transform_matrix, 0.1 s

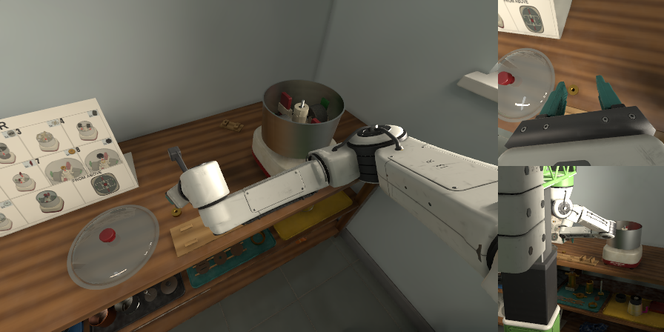R 890 86 901, 64 12 -76, 18 -98 0, 56. Base. Camera 503 146 1400, 51 -41 -75, -63 -78 0
matrix: 0.744 0.179 0.644 0.890 0.136 -0.984 0.116 0.086 0.654 0.001 -0.756 0.901; gripper: 0.056
base: 0.000 0.000 0.000

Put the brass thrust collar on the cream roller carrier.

matrix: 0.703 0.208 0.680 0.889 0.154 -0.978 0.139 0.113 0.694 0.007 -0.720 0.876
